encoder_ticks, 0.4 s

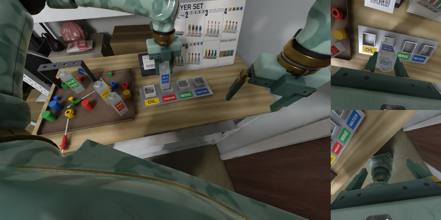R joints 120 43 -95 122 -107 109 -137, 398 -156 201, -1 0 -100, 0 -100 0, 110. L joints 120 31 -111 98 134 -93 119, 505 139 141, -1 0 -100, 49 -87 0, 43. Torso joints 279. Base. Head 18 60. Camera 154 21 457, 48 15 -87, 31 -95 0
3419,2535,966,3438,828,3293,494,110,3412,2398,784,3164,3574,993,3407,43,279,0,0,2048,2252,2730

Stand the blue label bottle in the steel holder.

3419,2535,967,3438,828,3293,494,110,3358,2162,812,2882,3630,967,3390,33,279,0,0,2048,2252,2730
